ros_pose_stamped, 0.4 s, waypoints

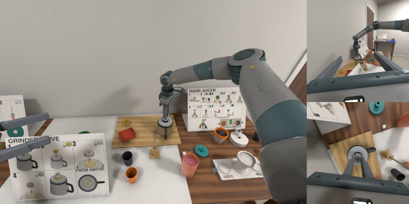R 697 -323 154, 0 0 -100, -73 68 0, 24. L 540 198 401, 24 -97 -9, -97 -25 7, 128. Base. Camera 138 -31 725, 75 -28 -59, -35 -94 0
right_pose: {position: {x: 0.6969, y: -0.3226, z: 0.1540}, orientation: {x: 0.400, y: -0.916, z: 0.000, w: 0.001}}
right_gripper: {position: 0.0242}
left_pose: {position: {x: 0.5404, y: 0.1979, z: 0.4011}, orientation: {x: 0.598, y: -0.435, z: 0.515, w: 0.433}}
left_gripper: {position: 0.1280}
base: {forward: 0.0000, left: 0.0000, turn_left: 0.000}

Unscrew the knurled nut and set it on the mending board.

right_pose: {position: {x: 0.6964, y: -0.3221, z: 0.1528}, orientation: {x: 0.740, y: -0.673, z: 0.000, w: 0.001}}
right_gripper: {position: 0.0001}
left_pose: {position: {x: 0.5406, y: 0.1979, z: 0.4010}, orientation: {x: 0.598, y: -0.435, z: 0.515, w: 0.433}}
base: {forward: 0.0001, left: 0.0002, turn_left: 0.000}
